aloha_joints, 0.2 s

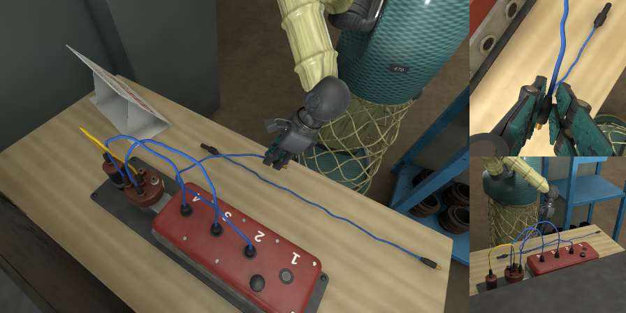R joints 142 32 27 110 110 65 135, 713 -307 1009, 7 -30 -95, -100 -9 -4, 15. Torso joints 603. Camera 1123 -274 1566, -55 -20 -81, -35 94 1
[2.478, 0.560, 0.468, 1.926, 1.919, 1.138, 2.365, 0.14, 0.603]

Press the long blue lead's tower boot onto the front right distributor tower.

[2.586, 0.545, 0.419, 2.059, 1.828, 1.192, 2.356, 0.07, 0.602]
